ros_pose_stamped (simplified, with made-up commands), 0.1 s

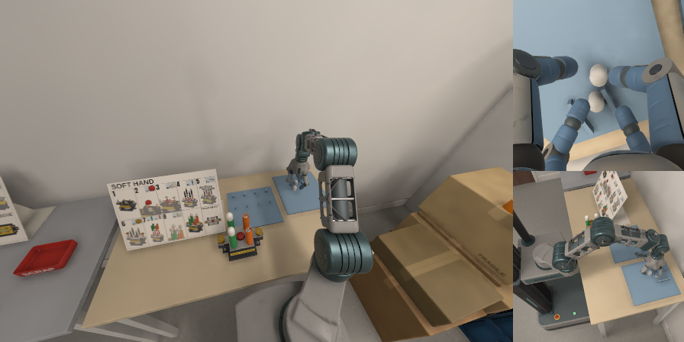R 643 -181 71, 0 0 -100, 94 35 1, 67, tips 0 -43 157, 28 0 157, 0 43 157, -28 0 158. Base. Camera 23 149 748, 74 -13 -67, -17 -99 0
pose: {position: {x: 0.6427, y: -0.1814, z: 0.0708}, orientation: {x: 0.569, y: 0.823, z: 0.003, w: 0.001}}
gripper: {position: 0.0669}
thumb: {thumb_x: 0.0000, thumb_y: -0.0431, thumb_z: 0.1572}
index: {index_x: 0.0280, index_y: 0.0000, index_z: 0.1573}
middle: {middle_x: 0.0000, middle_y: 0.0428, middle_z: 0.1574}
ring: {ring_x: -0.0279, ring_y: 0.0000, ring_z: 0.1576}
base: {forward: 0.0000, left: 0.0000, turn_left: 0.000}

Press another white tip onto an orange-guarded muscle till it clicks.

pose: {position: {x: 0.6432, y: -0.1816, z: 0.0632}, orientation: {x: 0.567, y: 0.824, z: 0.003, w: 0.001}}
gripper: {position: 0.0672}
thumb: {thumb_x: 0.0000, thumb_y: -0.0426, thumb_z: 0.1572}
index: {index_x: 0.0286, index_y: 0.0000, index_z: 0.1574}
middle: {middle_x: 0.0000, middle_y: 0.0434, middle_z: 0.1573}
ring: {ring_x: -0.0281, ring_y: 0.0000, ring_z: 0.1576}
base: {forward: 0.0000, left: 0.0001, turn_left: 0.000}
